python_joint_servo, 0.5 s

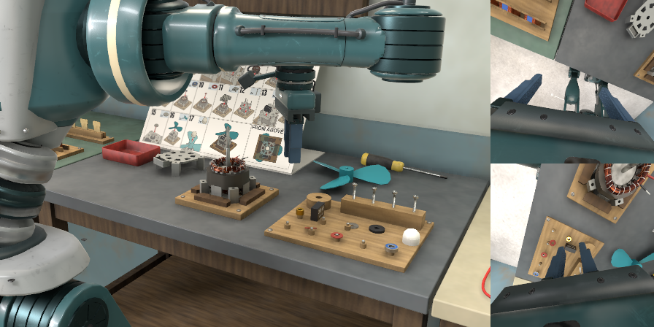R joints 96 84 -100 129 -92 87 106, 327 -337 133, 0 0 -100, 87 49 -1, 27. L joints 107 58 -87 132 -72 97 -105, 319 200 245, 0 0 -100, 0 -100 0, 110. Torso joints 384. Base. Camera -601 -594 435, 89 33 -32, 35 -93 1
right.servo_j([1.668, 1.461, -1.742, 2.251, -1.609, 1.512, 1.852])
right.gripper.move(0.027)
left.servo_j([1.863, 1.016, -1.525, 2.296, -1.258, 1.685, -1.840])
left.gripper.move(0.110)
torso.move(0.384)
base.move(0.000, 0.000, 0.000)

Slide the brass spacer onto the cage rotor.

right.servo_j([1.511, 1.484, -1.831, 2.196, -1.767, 1.321, 1.859])
left.servo_j([1.863, 1.015, -1.525, 2.296, -1.259, 1.686, -1.839])
